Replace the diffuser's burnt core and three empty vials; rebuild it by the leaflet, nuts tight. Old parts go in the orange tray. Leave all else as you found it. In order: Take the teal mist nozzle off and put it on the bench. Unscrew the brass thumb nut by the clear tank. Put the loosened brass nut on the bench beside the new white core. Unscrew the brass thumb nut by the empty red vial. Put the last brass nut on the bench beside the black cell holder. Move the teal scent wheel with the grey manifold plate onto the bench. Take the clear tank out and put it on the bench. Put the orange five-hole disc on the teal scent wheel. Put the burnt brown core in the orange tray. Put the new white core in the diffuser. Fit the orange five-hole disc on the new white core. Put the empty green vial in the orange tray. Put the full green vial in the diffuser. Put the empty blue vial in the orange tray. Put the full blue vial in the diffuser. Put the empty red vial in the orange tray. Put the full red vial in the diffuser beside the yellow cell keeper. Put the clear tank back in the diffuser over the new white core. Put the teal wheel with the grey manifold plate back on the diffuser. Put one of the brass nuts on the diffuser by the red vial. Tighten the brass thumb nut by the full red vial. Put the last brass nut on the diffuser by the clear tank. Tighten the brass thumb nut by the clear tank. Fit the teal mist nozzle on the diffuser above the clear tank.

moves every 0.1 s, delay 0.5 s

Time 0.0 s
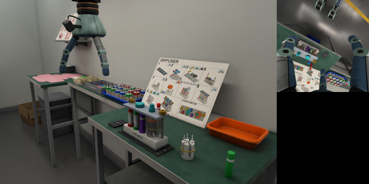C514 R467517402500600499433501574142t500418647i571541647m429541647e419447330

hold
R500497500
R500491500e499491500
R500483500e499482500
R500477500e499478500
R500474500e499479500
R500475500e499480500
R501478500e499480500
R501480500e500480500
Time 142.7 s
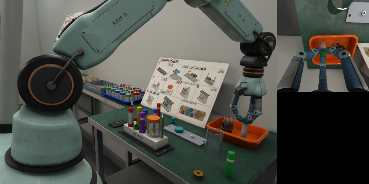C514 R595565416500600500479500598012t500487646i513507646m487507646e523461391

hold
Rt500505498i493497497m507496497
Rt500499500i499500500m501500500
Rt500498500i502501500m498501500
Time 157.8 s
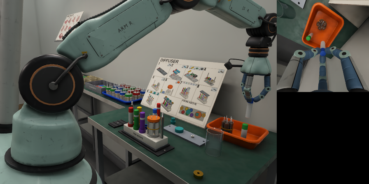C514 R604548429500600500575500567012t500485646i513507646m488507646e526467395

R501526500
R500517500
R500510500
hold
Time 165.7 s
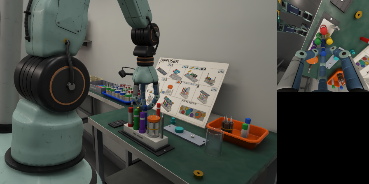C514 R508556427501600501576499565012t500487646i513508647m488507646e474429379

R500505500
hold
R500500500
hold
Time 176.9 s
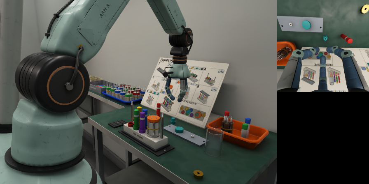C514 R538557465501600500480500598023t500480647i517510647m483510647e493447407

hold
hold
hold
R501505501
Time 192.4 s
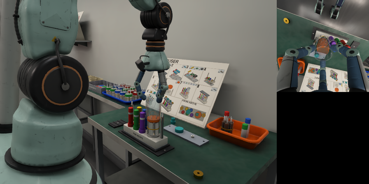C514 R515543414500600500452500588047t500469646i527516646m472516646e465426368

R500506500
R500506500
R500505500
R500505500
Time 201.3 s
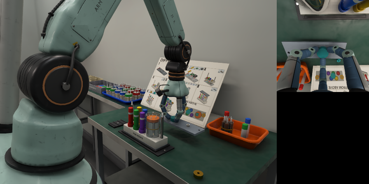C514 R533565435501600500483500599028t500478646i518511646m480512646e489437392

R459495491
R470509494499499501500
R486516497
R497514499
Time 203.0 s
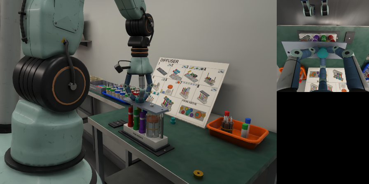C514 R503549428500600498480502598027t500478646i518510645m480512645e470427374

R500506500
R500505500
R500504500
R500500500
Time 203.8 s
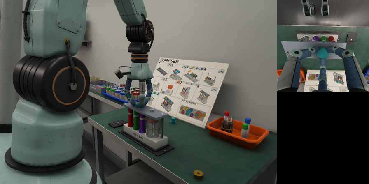C514 R503553428500600498480502598027t500478646i518510645m480511645e472428377

hold
Rt500515493i485489491m516489491
Rt500506498i494496497m506496497
Rt500499500i501500500m499500500
Rt500497500i502501500m498501500
Ri502501500
hold
R500499500
R500491500
R500483502
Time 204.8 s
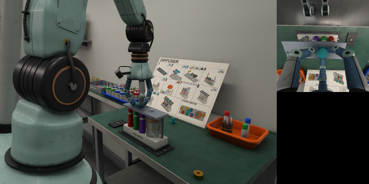C514 R503553428500600498480502598031t500476646i519511646m478512646e472428377

R498482515t500499500i502501500
R495487530t500498501i503501501m499501501
R493499545500500500500i503502501
R492512553501500500500t500498501
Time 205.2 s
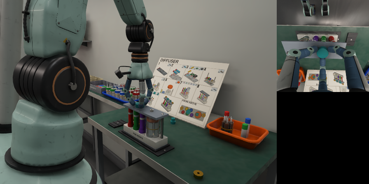C514 R503551428500600498480502598033t500475646i520512646m477512645e471428376

R491520555t500499500
R491525554502500501500
R492534547
R494543539
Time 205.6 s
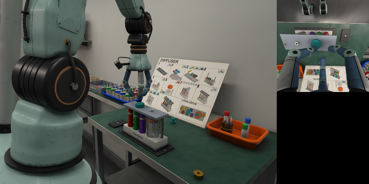C514 R501546440501600498480502598037t500473646i523513646m477513646e472429380

R496547526
R498547514
R499537505
R500525501
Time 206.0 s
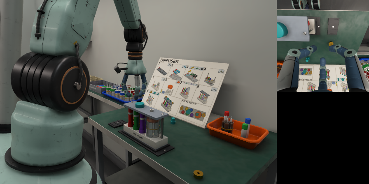C514 R497557462500600499480501598038t500472647i523514646m476513646e478437401

R500513500
hold
hold
hold
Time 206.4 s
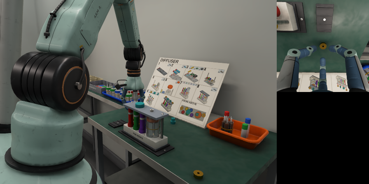C514 R496576470500600499480501598038t500472646i523514646m476513646e482448415

R500505499
R500509499
R501510500
R501509500
R500505500
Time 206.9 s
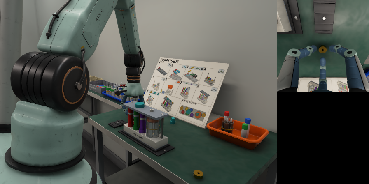C514 R495579470500600500480500598038t500472646i523514646m476513646e482449417

hold
hold
hold
Rt500505500i496497500m504498500
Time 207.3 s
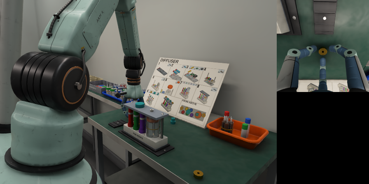C514 R496583470500600499480500598038t500472646i523514646m476513646e483451419

hold
Rt500505500i496497500m504498500
Rt500505500i496498500m504498500
Rt500505500i496498500m504498500
Rt500505500i496498500m504498500
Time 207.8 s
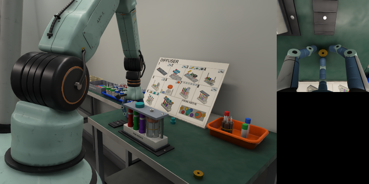C514 R496583470500600500480500598038t500473646i523514647m476513646e483451419

Rt500505500i496497500m504498500
R500501500t500502499i497498499m502499499
Rt500506497i492495496m507496496
Rt500510495i487493493m512493493
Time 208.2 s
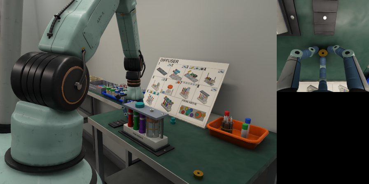C514 R496583470500600500480500598026t500480647i519511647m481511646e483451419

R500495500t500511495i486492492m513492493
R500485500t500510495
R500471498501496500500
R500459494500488500500
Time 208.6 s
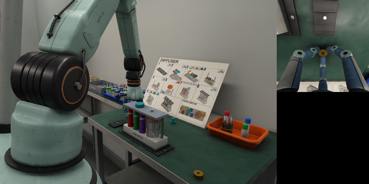C514 R496583470500600500480500598022t500482647i516510647m483510646e483451419

R500454489500476500500
R499459484500464500500
R499467481500456499500
R499475480500454499500
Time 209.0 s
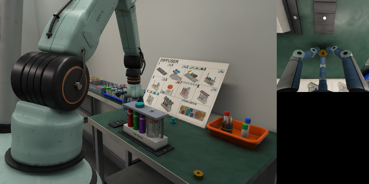C514 R496577470500600500478500597020t500483646i516509646m484509646e482448415

R499480479499452500500
R500484479499452500500
R500486479500452500500
R499488478500452499500
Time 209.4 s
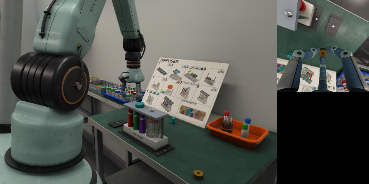C514 R495559463500600501434500575020t500483646i516509646m484509646e478438401

R499488479500452499500
R499488479499452500500
R499489479499452500500
R499492479500453499500
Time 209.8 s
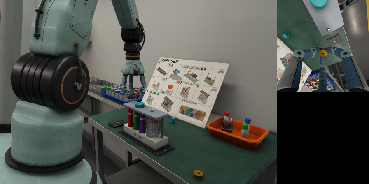C514 R495552454500600501401500513020t500483646i516509646m484509646e475432391

R500499484500463499500
R500509491499480500500
R500513497499493500500
hold
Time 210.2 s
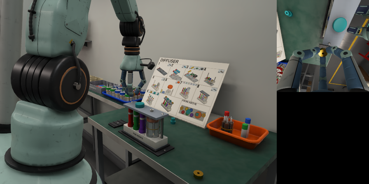C514 R495547445500600500417500444020t500483646i516509646m484509646e472429381

hold
hold
R501501501
R502503501
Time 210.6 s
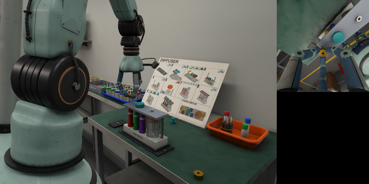C514 R495549440500600500442500418020t500483646i516509646m484509646e472429379

R502504501
R500504500
R500504500
R500505500
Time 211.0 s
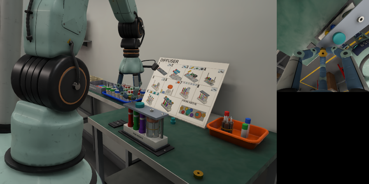C514 R495549440500600500442500418020t500483646i516509646m484509646e472429380

R500504500
R500500500
hold
hold
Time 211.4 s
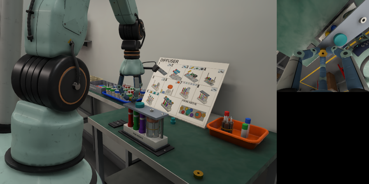C514 R495551440500600500442500419020t500483646i516509646m484509646e472429381

R500500500
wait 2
R500500500500502500500
R500500500500509500500
R500501500500529501500
R500501500500548501500
R500500500500557500500
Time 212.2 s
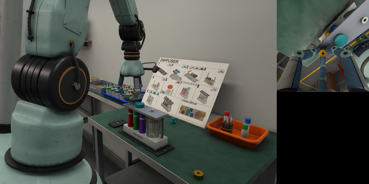C514 R495552440500600500442500419020t500483646i515509646m484509646e473429381

R500500500500558500500
R500501500500559500500
R500501500500559501500
R500500500500559501500
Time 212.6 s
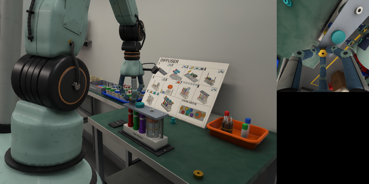C514 R495552440500600500414500448020t500483646i516509646m484510646e473429382

R500500500500559501500
R500501500500559500500
R500501500500559500500i487494494m511491494
R500501501500559501500
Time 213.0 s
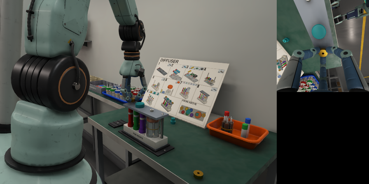C514 R495552440500600500406500534020t500483646i516508646m484510646e473429381

R501501501500559501500
R501500500500559501500
R500501500500559501500
R500501500500559501500
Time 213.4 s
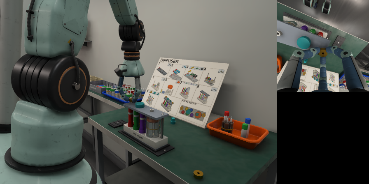C514 R495552440501600500467500594020t500483646i516509646m484510646e472429381

R500500500500558500500
R500501500500559500500
R500501500500559501500i486494493
R501501500500559501500
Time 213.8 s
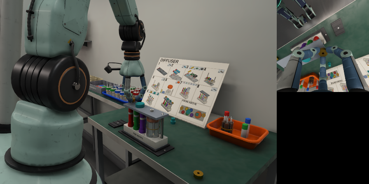C514 R495552440500600500552500585020t500483646i516509646m484509646e473429381

R501501500500559501500
R500501499500559500500
R500501499499559500500
R500501500499559501500
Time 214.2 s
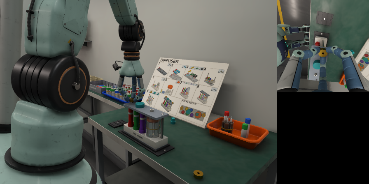C514 R495552440500600500599500514020t500483646i516509646m484509646e473429381

R500501500500559501500
R500501499500559500500
R500501499500555500500
R500501500500534500500
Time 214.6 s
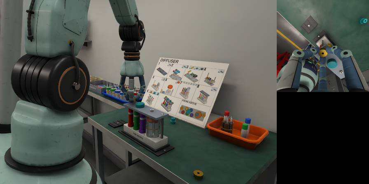C514 R495552440500600500574500432020t500482646i516509646m484509646e473429382

R500500500500512500500
hold
hold
R500501500500497500500t500508497i490496496m508494496
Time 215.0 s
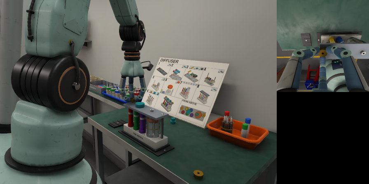C514 R495552440500600500496500400020t500482646i516509646m484509646e473429382

R500501500500491500500t500503499i497499499m503498499
R500501500500473500500t500499500i501500500m499501500
R500501500500454500500t500497500i503501500m498502500
R500501499500446499500t500496500i504501500m497502500
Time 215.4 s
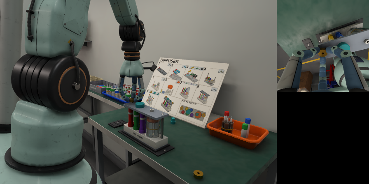C514 R495552440500600500485500401020t500482646i516509646m484509646e473429381

R500500500500444499500
R500500500500444500500i502501500m499501500
R500500500500445500500t500498500m499501500
R500500500500445500500i501501500m499501500
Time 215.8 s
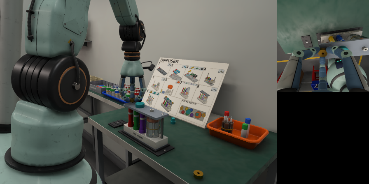C514 R495552440500600500523500403024t500480646i517510646m482509646e473429382

R500500500500444500500
R500500500500444499500
R500500500501445499500
R500500500500445500500m500501500
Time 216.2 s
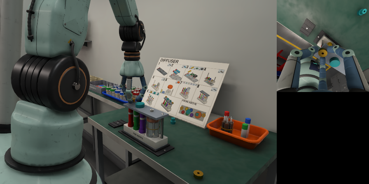C514 R495552440500600500588500452029t500477646i520511646m480511646e473429382

R500500500500444500500
R500500500500444500500
R500500500500445500500
R500500500500445499500
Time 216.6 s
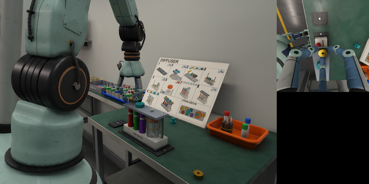C514 R495552440500600500594500533032t500476646i521512646m479512646e473429382

R500500500500445499500
R500500500500444500500
R500500500500444500500
R500500500500445499500
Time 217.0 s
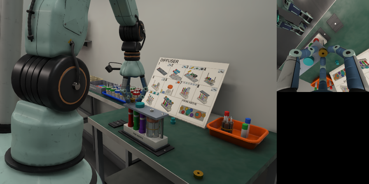C514 R495552440500600500538500592032t500476646i521512646m479512646e473429382

R500500500500445499500
R500500500500445500500
R500500500500444500500
R500500500500445499500
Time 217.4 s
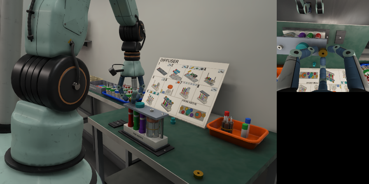C514 R495552440500600500458500591032t500476646i521512646m479512646e473429382

R500500500500445499500
R500500500500444500500
R500500500500445500500
R500500500500445500500
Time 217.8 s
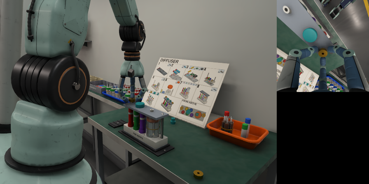C514 R495552440500600500405500530032t500476646i521512646m479512646e473429382

R500500500501448500500
R500500500501467500500
hold
hold
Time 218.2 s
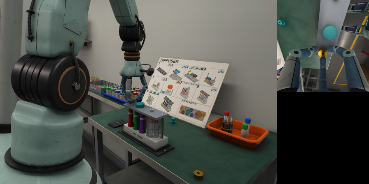C514 R495552440500600500414500450032t500476646i521512646m479512646e473429382

hold
R500499500500503500500t500504500i496498500m503498500
R500499500500509500500
R500499500500527500500t500504500m503498500
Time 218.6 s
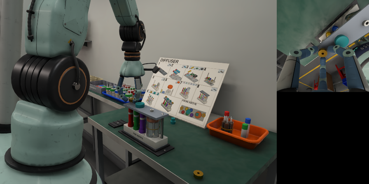C514 R495552440500600500449500414032t500476646i521512646m479512646e473429382

R500500500499546500500t500504500i496498500m504498500
R500500500499554500500t500505500i496498500m504498500
R500500500500555500500t500499500i496498500m501499500
R500500500500556500500t500503498i496498498m503497498
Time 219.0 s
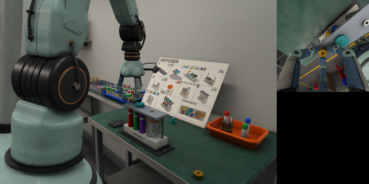C514 R495552440500600500443500418027t500479646i518511646m481511646e473429381

R500500500500556501500t500507496i491496495m508494495
R500501501500555501500t500512495i487494493m513491493
R500500500500556500500i487494493
R500500500500556500500i487494493
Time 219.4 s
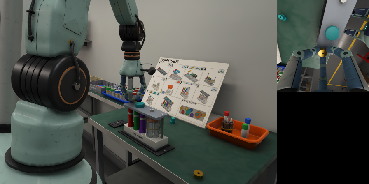C514 R495552440500600500402500478022t500481647i517509647m483511647e473429381

R500500500500555501500
R500500500500556501500m511491494
R500500500500556500500
R500500500500556500500
